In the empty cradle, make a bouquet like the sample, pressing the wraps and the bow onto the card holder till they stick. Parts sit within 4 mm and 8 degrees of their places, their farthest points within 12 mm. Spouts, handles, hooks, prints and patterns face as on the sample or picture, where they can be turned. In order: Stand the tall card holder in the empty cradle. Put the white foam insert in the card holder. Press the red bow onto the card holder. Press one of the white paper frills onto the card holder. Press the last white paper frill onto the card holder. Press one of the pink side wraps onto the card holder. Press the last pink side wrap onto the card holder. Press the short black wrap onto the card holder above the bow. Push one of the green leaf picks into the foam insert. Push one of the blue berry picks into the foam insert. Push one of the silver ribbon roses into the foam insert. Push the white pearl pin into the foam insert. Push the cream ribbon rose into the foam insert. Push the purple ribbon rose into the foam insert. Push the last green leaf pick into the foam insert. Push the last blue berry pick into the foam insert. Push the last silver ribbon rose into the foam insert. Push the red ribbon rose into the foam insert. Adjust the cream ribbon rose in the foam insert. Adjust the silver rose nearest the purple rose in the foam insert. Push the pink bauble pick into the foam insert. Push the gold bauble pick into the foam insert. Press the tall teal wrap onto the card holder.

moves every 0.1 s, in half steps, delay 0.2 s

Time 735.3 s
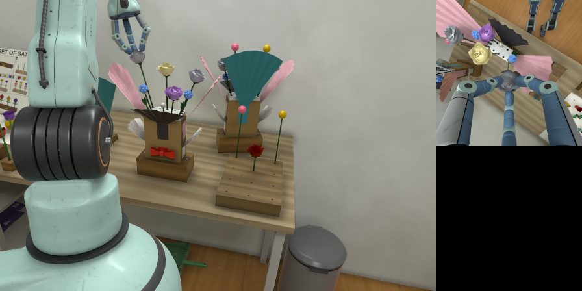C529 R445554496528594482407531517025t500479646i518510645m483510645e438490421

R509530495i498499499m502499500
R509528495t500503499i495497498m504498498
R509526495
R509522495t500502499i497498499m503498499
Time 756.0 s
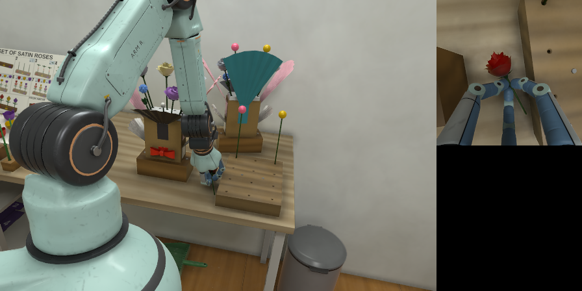C529 R507648467519592534566513426004t500491645i510506646m491504646e477506431

R498488496
R496484493
R495480491
R495478491
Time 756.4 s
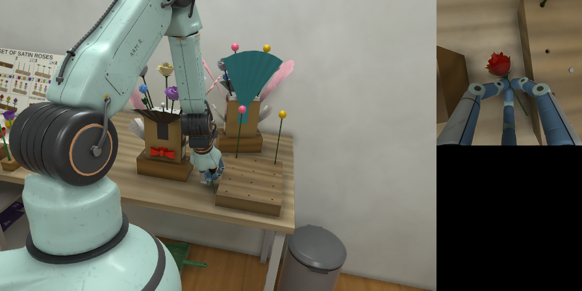C529 R507647467519592534566513426004t500491645i510506646m491504646e477505430

R496478493
R496480493
R496484493i495495497m504501499
R497486495
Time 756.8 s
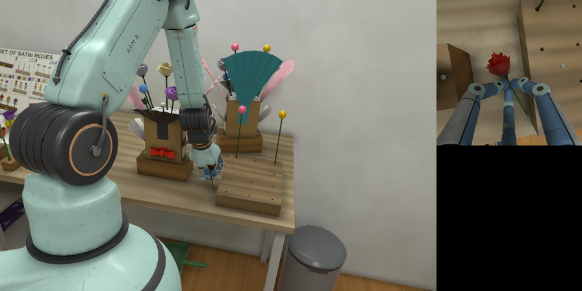C529 R506642465519592534566513426004t500491645i510506646m491504646e475501427

R498490496
R499494498
hold
hold
